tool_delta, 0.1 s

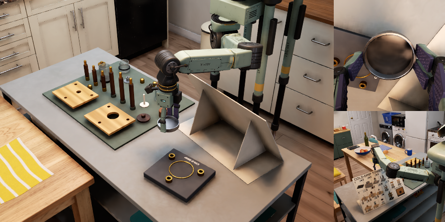R -3 876 1154, 0 100 1, 39 -1 92, 80. Base. Camera 1828, -1 58 81, 100 1 0

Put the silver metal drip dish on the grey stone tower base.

R460459511501499490490 B500500500
